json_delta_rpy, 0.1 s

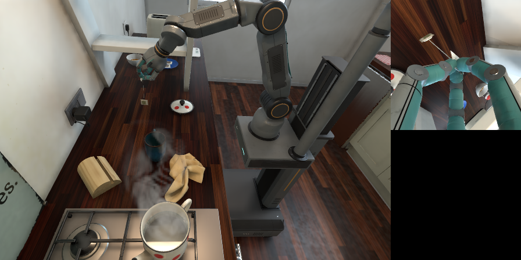R 657 -31 1158, 51 -23 -83, 47 -73 50, 0, tips 0 -5 146, 7 4 146, -4 3 147. Camera 508 759 1604, -9 -72 -69, -100 4 9

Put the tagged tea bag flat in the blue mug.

{"arm": {"position": {"x": -5.6, "y": 18.5, "z": 6.9}, "rotation": {"roll": 0.7, "pitch": -0.7, "yaw": 0.2}, "grip": 0.30}}
